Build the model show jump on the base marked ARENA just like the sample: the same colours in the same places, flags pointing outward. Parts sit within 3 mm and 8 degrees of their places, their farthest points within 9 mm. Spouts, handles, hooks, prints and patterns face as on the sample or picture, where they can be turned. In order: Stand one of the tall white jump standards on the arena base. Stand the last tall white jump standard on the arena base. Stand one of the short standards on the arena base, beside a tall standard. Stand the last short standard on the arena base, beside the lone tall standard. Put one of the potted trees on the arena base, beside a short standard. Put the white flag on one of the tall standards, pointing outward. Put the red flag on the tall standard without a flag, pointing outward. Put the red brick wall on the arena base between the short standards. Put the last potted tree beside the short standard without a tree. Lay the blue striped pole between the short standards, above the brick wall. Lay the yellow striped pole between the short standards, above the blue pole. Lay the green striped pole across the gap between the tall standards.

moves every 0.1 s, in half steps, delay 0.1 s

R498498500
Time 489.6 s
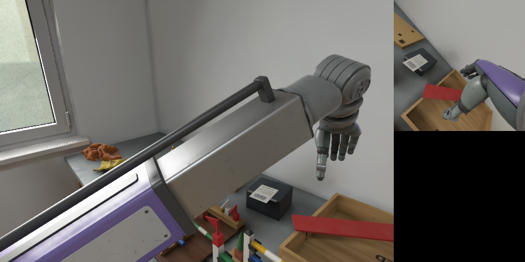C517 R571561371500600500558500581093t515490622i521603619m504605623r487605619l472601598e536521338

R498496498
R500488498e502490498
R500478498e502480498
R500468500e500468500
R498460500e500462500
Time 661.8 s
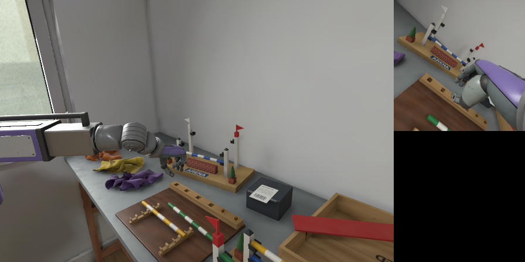C517 R476595431515598515567479571022t515529622i524566623m507566623r491531578l482532571e427551401

R467542414496506502500
R467546418498506502500
R470544434498504502500
R475538451498504502500
R484524471
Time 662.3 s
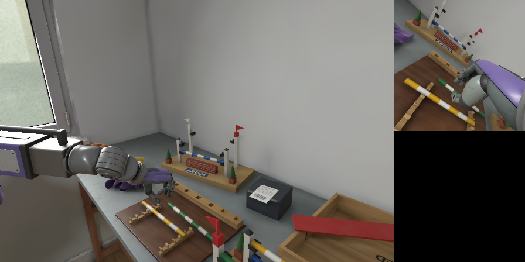C517 R467606409514598513571481568022t515529622i524566623m507566623r491531578l482532571e418560385

R493510486498502502500
hold
hold
hold
hold
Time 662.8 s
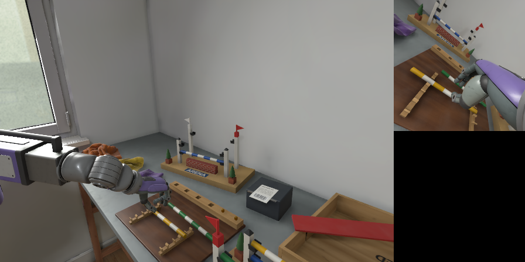C517 R465609405513598512572483567022t515529622i524566623m507566623r491531578l482532571e416562382

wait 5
R500500502
hold
hold
hold
R500512502
R500526502
R502534504
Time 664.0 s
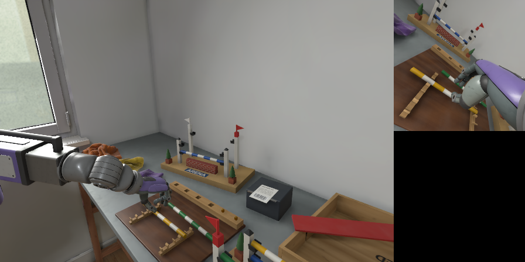C517 R465610405513598512572483567022t515529622i524566623m507566623r491531578l482532571e416563382

R502534504
R504534504
R504528504t500502500m500497500
R500518504t500506500i500497500m500494500
R500508502
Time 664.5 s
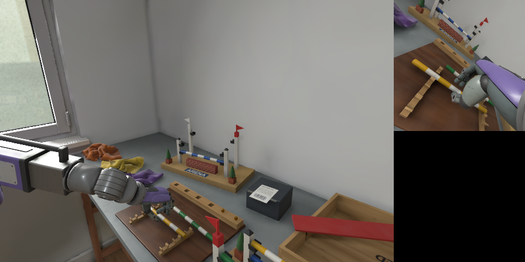C517 R466619406513598512572483567022t515529622i524566623m507566623r491531578l482532571e418570383

Rt500505500i500497500m500494500
Rt500504500i500497500m500494500
Rt500499500i500497500m500498500
Ri500497499m500500499
R498500500i500496499
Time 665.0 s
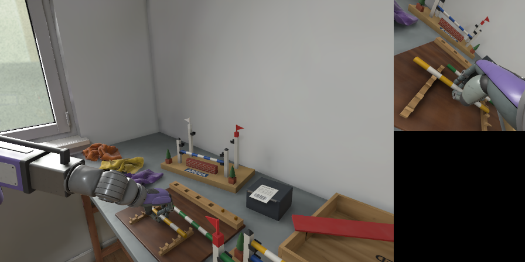C517 R466620406513598512572483567012t515534623i524562623m507559624r491531578l482532571e418571383

hold
Ri500500501
Rt501506498i499503500m499497499r500500499l501500500
Rt501510497i499501500m499495498r500499496l501499496
Rl502499496
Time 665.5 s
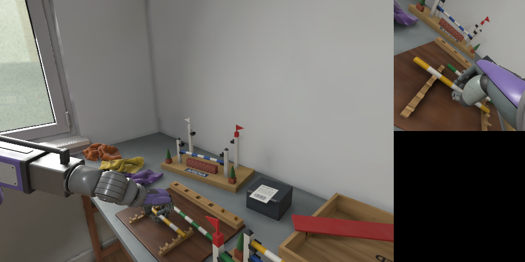C517 R466620406513598512572483567012t515533622i524560622m507560623r491531578l482532571e418571383

Rr500499496
Ri500499500m500494498r500499496l502499496
R500496500r500499496l501499496
R500482500r500499496
R500468502t501507498r500499496l501500497
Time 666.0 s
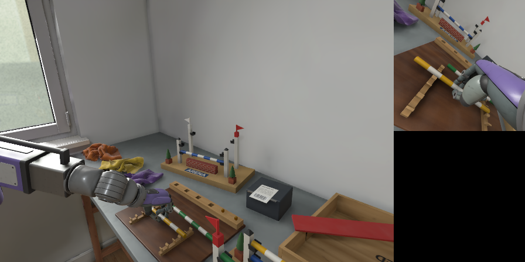C517 R466620406513598512572483567010t515535622i523561622m506559623r492530573l483531564e418571383

R498462502m500495498r500499496
R498468500
R500480500t501507498r500500496l500500498
R500492500
hold
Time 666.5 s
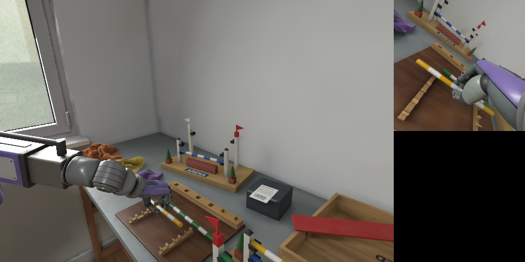C517 R466613406513598512572483567009t516536622i523561623m507559623r492529569l484530560e418565383

hold
R507484518500498500500t499506498r500500497l501501500
R514468539502494500500
R523454561504492500500
R528444575504492500500
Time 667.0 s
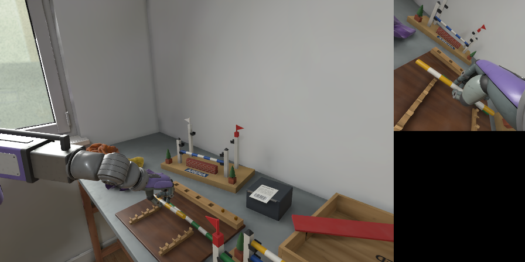C517 R468608411512598513570482569010t515535622i523561623m507559623r492529566l483531558e420563386

R531442584504492500500
R531444590506490500500
R533448596506490500500
R533454596506490500500
R536462598506490500500
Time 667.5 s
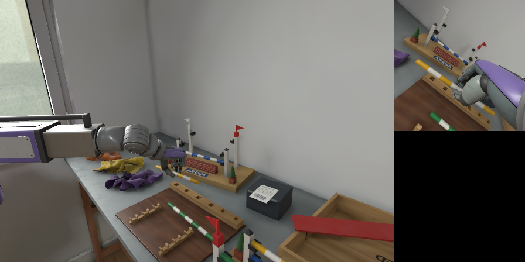C517 R477594435511598517565480574010t515535622i523561623m507559623r492529566l483531558e430552401

R538470600506490500500
R538476604506490500500
R538482602506490500500
R538490602506490500500
R538496600506490498500
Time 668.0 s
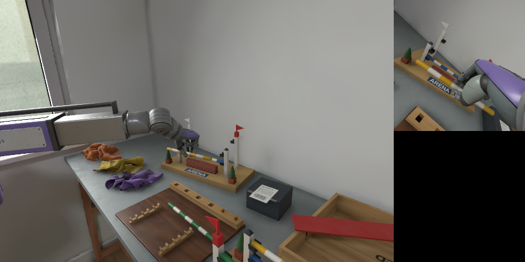C517 R487588462508597522557477579010t515535622i523561623m507559623r492529566l483531558e444546421

R533498586506492498500
R526498569506494500500
R514498539504496500500
R505500518
R500498504
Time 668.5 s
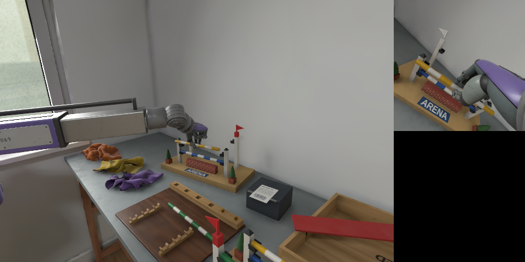C517 R494588480507596526553474581010t515535622i523561623m507559623r492529566l483531558e455547436

hold
hold
hold
Rt498505498r499501498
hold
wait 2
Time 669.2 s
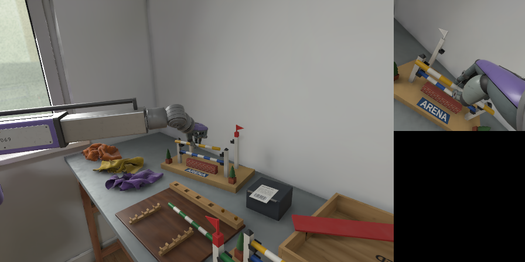C517 R494588481507596527553474581010t515535622i523561622m507559623r492529566l483531558e455547437

hold
R498498498
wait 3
R509504512502500502500
R517510523502502504500
R522514529504502504500t500506498i500498499m499493497
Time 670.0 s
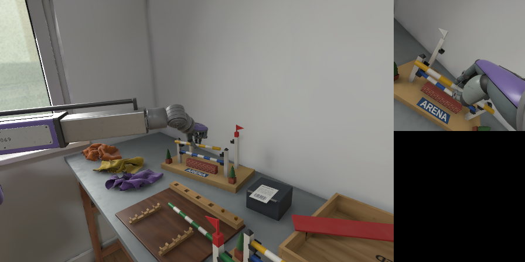C517 R495588481507596527553474581010t514535622i523560622m507559623r492529566l483531558e456548437

R520514527504502504500
R511518517
R504520506
R500514500
R500508498
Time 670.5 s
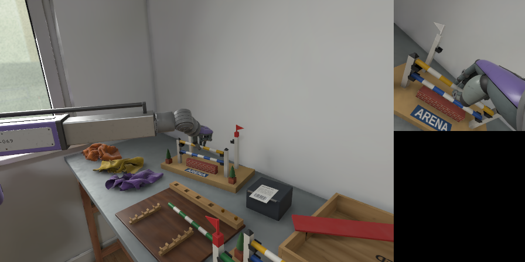C517 R499593487504596529554473580009t515535622i523560622m506558623r492529566l483531558e461552442

R498504498
R498500498
hold
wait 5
R496498500t500505498i500499500m500496498r500500499
Rt500502499i500499500m500499499l500500501
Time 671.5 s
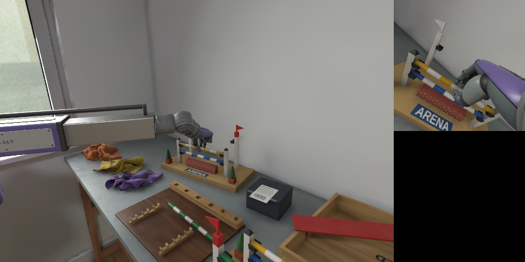C517 R499595487505596529554473580009t515535622i523560622m506558623r492529566l483531558e461554442

Rt500499500i500501500m500501500r499500500l500500499
Rr499500500l500500499
Rt500499500i500501500m500501500r500500499l501500500
Rt500499500i500502500m500501500r501500500l501500501
Rt500496500i500503500m500503500
Ri500503500m500503500
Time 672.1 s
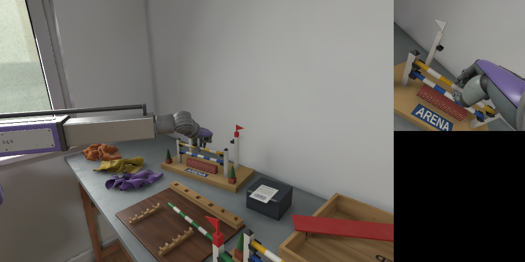C517 R499595487504596529554473579013t515533622i523562622m506560623r492529566l483531558e460554442

Rt500496500i500503500m500505500r499500503l500500502
Ri500503501m500504500r499500505l500499506
R498494498r499499506l499501506
R498480494r500500505l499500505
R497464490r500501503
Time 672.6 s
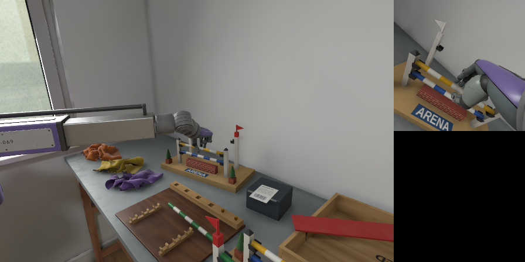C517 R499594487504596529554473580023t514529622i524566623m506566623r491529572l482531563e460554442

R497452488r500501503l500500505
R497452488r500502504l500501506
R497464490t501500500
R498482494
R498492498
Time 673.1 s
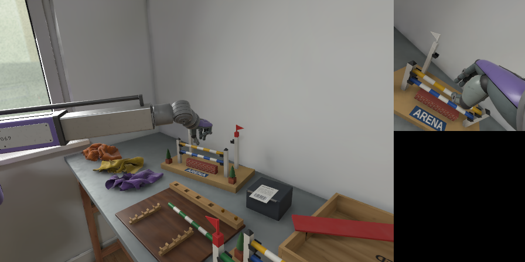C517 R499584484505596529555473579023t515528622i524566623m506566623r492531578l482532570e460545439

Rl500501501
R498498500
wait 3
Rt500499500i500502500
Rt499491502i499511501m499494497
Rt499478503i497524500m499483488
Rt500471501i496531496m499477476
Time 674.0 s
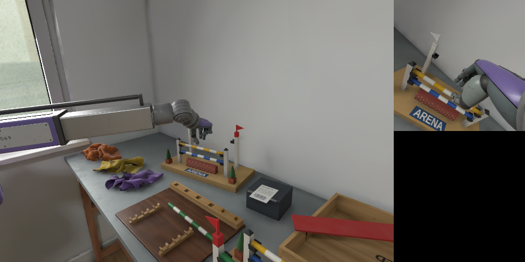C517 R499584484505596529554473579026t515527622i523569623m506565622r492531578l482532570e460544439

Rt501472499i493526495m500480474
Rt501480497m501488478
Rm501493487
Ri499502499m501496492
hold
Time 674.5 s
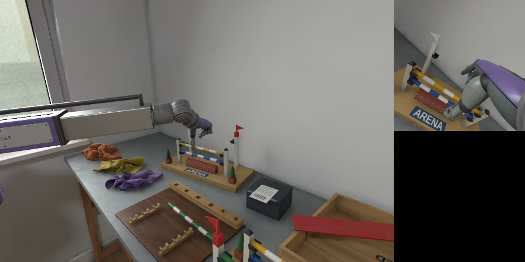C517 R499584484505596529554473579064t515492622i516602619m506539591r492531578l482532570e460544439

R497498488498502502500t500504500i500497501
R496498468498504502500t500507500i500493502
R493500444496506500500t500510500i500491502
R490504422492506500500t500510500i499490502
R489508408490508503500t500511495i499492499
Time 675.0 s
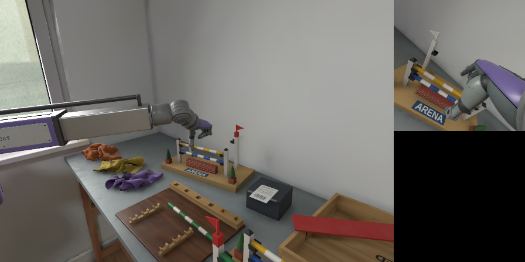C517 R498584478504596527557475578055t515497622i516597621m506537587r492531578l482532570e458544435

R488512400490510505500t499512488i499491493
R489516402490510505500t500510487i500491488
R488522400488510503500t501509489i502490485
R489528402488510503500t502508493i502490490
R489534404488510503500t502510495i502490495
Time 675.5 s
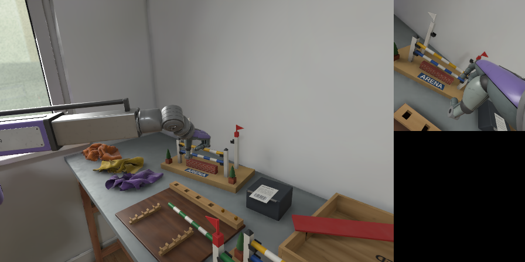C517 R495588452504598519564483575031t516514609i515582611m506537587r492531578l482532570e453545417

R489538408490510503500t501510497i501490499
R487544407488510503500t500510498i500494499
R487546411488508503500t500504499i501494499
R489550412490508503500
R489552414490510503500t501500500
